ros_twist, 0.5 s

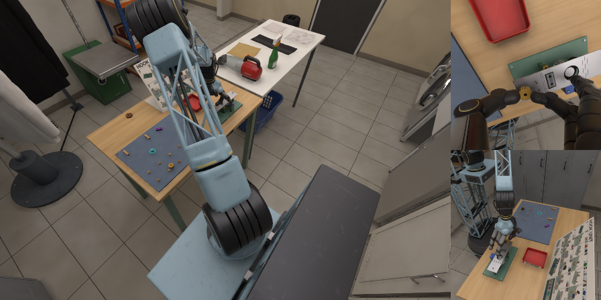R 567 -521 83, -4 -9 -100, -39 -91 10, 17, tips 0 -22 158, 30 95 176, 0 18 160, -30 96 176. Base. Camera -15 144 863, 36 -47 -81, -80 -60 0

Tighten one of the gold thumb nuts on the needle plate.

twist: {linear: {x: -0.002, y: 0.000, z: 0.000}, angular: {x: -0.01, y: 0.00, z: -1.79}}
gripper: {position: 0.002}
thumb: {thumb_x: 0.000, thumb_y: 0.000, thumb_z: 0.000}
index: {index_x: 0.000, index_y: 0.000, index_z: 0.000}
middle: {middle_x: 0.000, middle_y: 0.000, middle_z: 0.000}
ring: {ring_x: 0.000, ring_y: 0.000, ring_z: 0.000}
cmd_vel: {linear: {x: 0.000, y: 0.000}, angular: {z: 0.000}}
